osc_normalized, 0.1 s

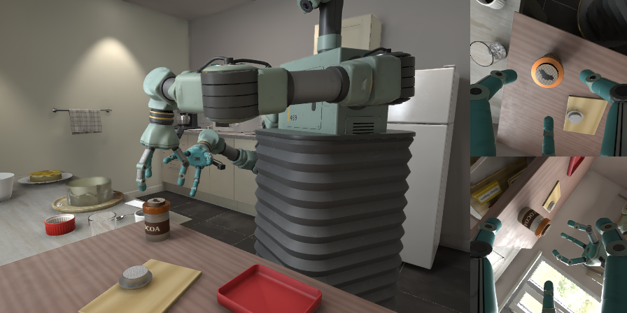R 380 -210 148, 50 80 -33, 18 28 94, 142, tips 0 -82 147, 71 41 147, -71 41 147. L 496 -72 165, 9 -10 -99, -97 21 -11, 102, tips 0 59 146, 51 -30 146, -51 -30 146. Base. Camera 579 672 341, -37 -92 -16, -93 37 0

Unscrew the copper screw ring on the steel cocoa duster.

[0.006, 0.001, -0.002, 0.000, 0.000, 0.000, -1.00, 0.000, 0.000, 0.000, 0.000, 0.000, 0.000, 0.000, 0.000, 0.000, 0.006, 0.001, -0.003, -0.001, 0.004, 0.000, -0.43, 0.000, 0.000, 0.000, 0.000, 0.000, 0.000, 0.000, 0.000, 0.000, 0.000, 0.000, 0.000]
